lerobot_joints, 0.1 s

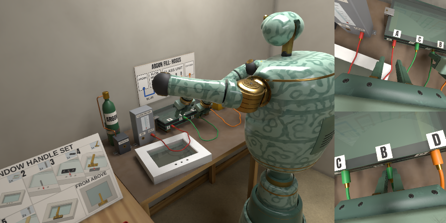R joints 87 4 -115 72 -141 67 -111, 578 -7 52, 50 -1 -87, -1 -100 0, 14. L joints 110 45 -123 118 -142 69 -114, 503 208 167, 50 -1 -86, -1 -100 0, 30. Torso joints 402. Base. Camera -432 928 749, 75 -51 -43, -59 -80 -9
{"right_j1.pos": 87.4, "right_j2.pos": 3.8, "right_j3.pos": -115.5, "right_j4.pos": 71.8, "right_j5.pos": -140.7, "right_j6.pos": 67.1, "right_j7.pos": -111.2, "right_grip.pos": 13, "left_j1.pos": 110.3, "left_j2.pos": 45.5, "left_j3.pos": -122.6, "left_j4.pos": 118.3, "left_j5.pos": -142.0, "left_j6.pos": 69.2, "left_j7.pos": -114.4, "left_grip.pos": 28, "t1.pos": 402.0, "forward.pos": 0.0, "left.pos": 0.0, "turn_left.pos": 0.0}

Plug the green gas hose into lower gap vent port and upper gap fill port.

{"right_j1.pos": 87.0, "right_j2.pos": 3.2, "right_j3.pos": -115.2, "right_j4.pos": 69.6, "right_j5.pos": -139.8, "right_j6.pos": 66.2, "right_j7.pos": -112.6, "right_grip.pos": 0, "left_j1.pos": 110.2, "left_j2.pos": 45.4, "left_j3.pos": -122.6, "left_j4.pos": 118.1, "left_j5.pos": -141.9, "left_j6.pos": 69.1, "left_j7.pos": -114.6, "left_grip.pos": 28, "t1.pos": 402.0, "forward.pos": 0.0, "left.pos": 0.0, "turn_left.pos": 0.0}
